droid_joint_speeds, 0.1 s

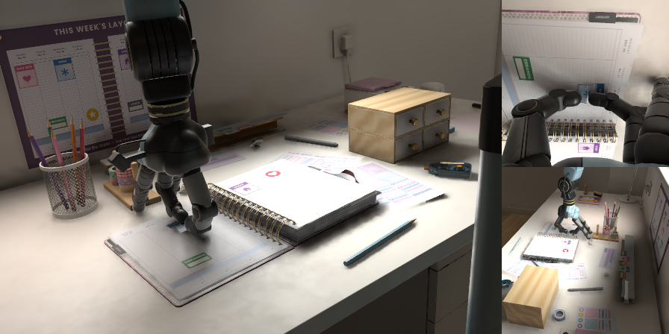R joints 13 80 6 118 20 -19 -20, 457 -43 8, -1 0 -100, 98 -21 0, 10, tips 0 -19 156, 30 119 162, 0 15 156, -30 117 163. Torso joints 801. Base. Camera -101 385 361, 65 -68 -36, -74 -66 -9

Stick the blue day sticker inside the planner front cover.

[0.03, -0.04, 0.01, 0.06, -0.03, -0.05, 0.01, 0.86, 0.000, -0.038, 0.019, 0.000, 0.053, -0.040, 0.000, 0.045, 0.023, 0.000, 0.043, -0.034, 0.001, 0.000, 0.000, 0.00]
